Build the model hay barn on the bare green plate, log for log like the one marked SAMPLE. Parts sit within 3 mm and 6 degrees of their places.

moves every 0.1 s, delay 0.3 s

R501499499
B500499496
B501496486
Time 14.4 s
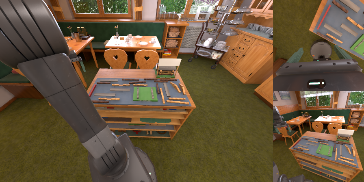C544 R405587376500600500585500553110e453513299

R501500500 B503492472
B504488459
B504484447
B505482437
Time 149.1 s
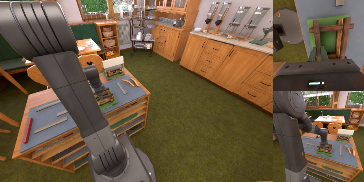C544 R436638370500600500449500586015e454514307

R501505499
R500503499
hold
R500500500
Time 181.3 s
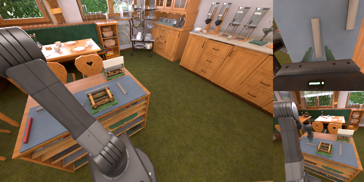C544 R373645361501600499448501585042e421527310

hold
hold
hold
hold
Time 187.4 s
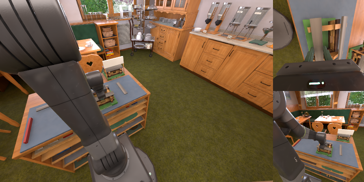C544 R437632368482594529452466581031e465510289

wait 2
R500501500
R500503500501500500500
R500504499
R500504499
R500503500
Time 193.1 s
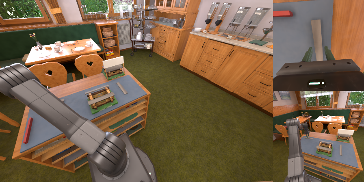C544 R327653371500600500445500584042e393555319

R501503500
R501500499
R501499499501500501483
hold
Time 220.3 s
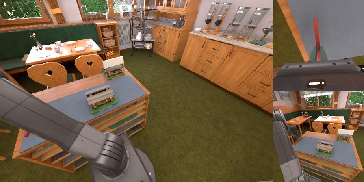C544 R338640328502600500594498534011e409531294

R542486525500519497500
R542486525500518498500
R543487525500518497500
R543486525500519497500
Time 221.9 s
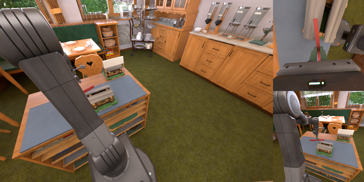C544 R410617371512598487569483430011e445517308

R532519511500508499500
R519522504500504499500
R508518499
R502509498500500500500
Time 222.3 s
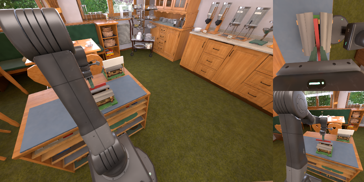C544 R427619380511598482552479417011e449518314

R500502498
hold
R500499499
hold
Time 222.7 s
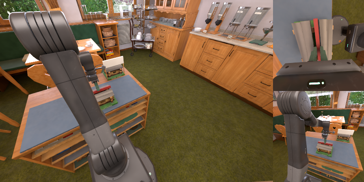C544 R430625380511598482550479416011e449518316

hold
hold
R500500498
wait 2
R500499499
hold
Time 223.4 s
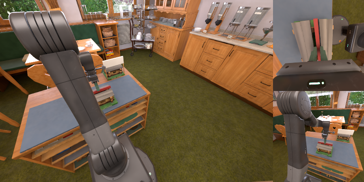C544 R430625380510598482550479416011e449518316

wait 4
R500501500
R500502501
R500503500
R500503500
R500502500
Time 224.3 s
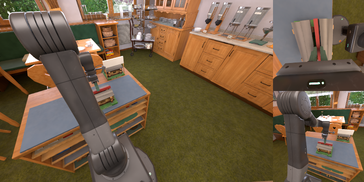C544 R430626380510598482550479416011e449519316

R499500502501499500500
R499499502502499501500
R499500500503500502500
R501501498506500504500
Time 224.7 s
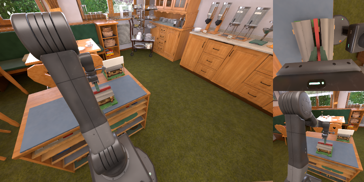C544 R430627381511598482551479416011e448519317

R501502497509500505500
R502502497511500506500
R502503496510500506500
R502502497506500504500
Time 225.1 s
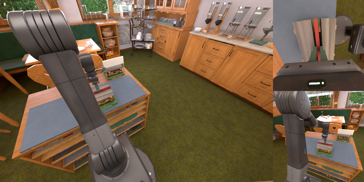C544 R430627380506599490552489415011e450517313

R501502499
hold
hold
hold
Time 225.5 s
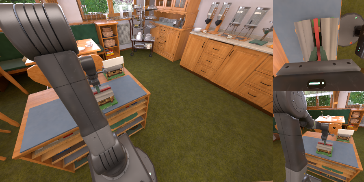C544 R430629380500600500552500415011e453515309

R500500499500500500511
hold
hold
hold
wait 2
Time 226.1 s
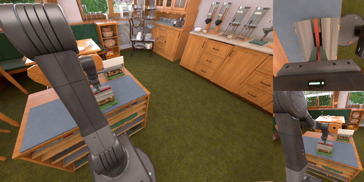C544 R430629380500600500552500415022e453515309

R501490499500500500540
R501479499500500500540
R500464500501500501540
R500453499500500500540
R500449499500500500540
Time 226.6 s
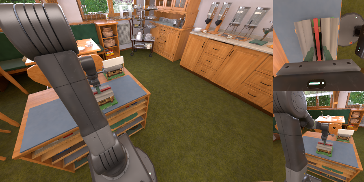C544 R430626380500600500552500415054e454514307

R500454499500500500540
R501466500500500500527
R501478500
R500489500
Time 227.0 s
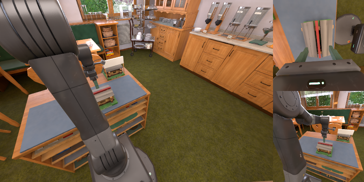C544 R430607380500600500552500415094e459512298

R500496499
hold
hold
hold
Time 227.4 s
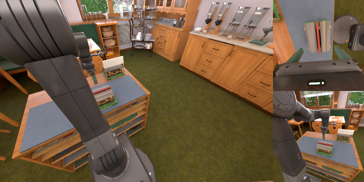C544 R430599380500600500552500415110e460511297

hold
R500500500
hold
hold
R500500499
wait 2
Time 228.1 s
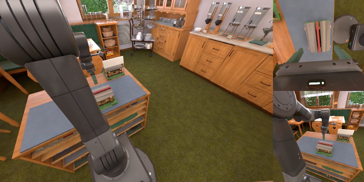C544 R430599380500600500552500415110e460511297

hold
hold
hold
hold
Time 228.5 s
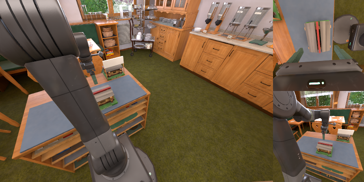C544 R430599380500600500552500415110e460511297

hold
hold
hold
hold
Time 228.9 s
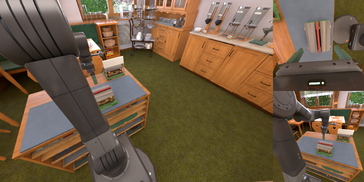C544 R430599380500600500552500415110e460511297

done
